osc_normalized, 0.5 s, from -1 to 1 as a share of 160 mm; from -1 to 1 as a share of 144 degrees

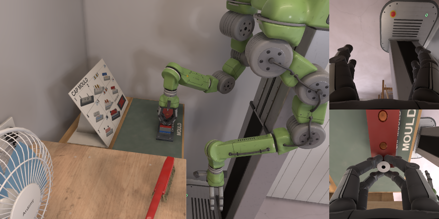R 339 -52 890, 0 0 -100, -100 2 0, 2, tips 19 -10 145, 18 8 146, -18 6 145, -18 -6 146. L 98 190 695, -17 0 -99, 0 -100 0, 126, tips 18 74 147, 18 -74 147, -18 -74 147, -18 74 147. Base. Camera 368 856 1520, -1 -85 -53, -99 -5 10

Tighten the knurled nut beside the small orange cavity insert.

[0.001, 0.004, -0.005, 0.002, -0.001, -0.446, 1.00, 0.000, 0.000, 0.000, 0.000, 0.000, 0.000, 0.000, 0.000, 0.000, 0.000, 0.000, 0.000, 0.000, 0.002, -0.001, 0.000, 0.000, 0.000, -1.00, 0.000, 0.000, 0.000, 0.000, 0.000, 0.000, 0.000, 0.000, 0.000, 0.000, 0.000, 0.000, 0.000, 0.000, 0.000]
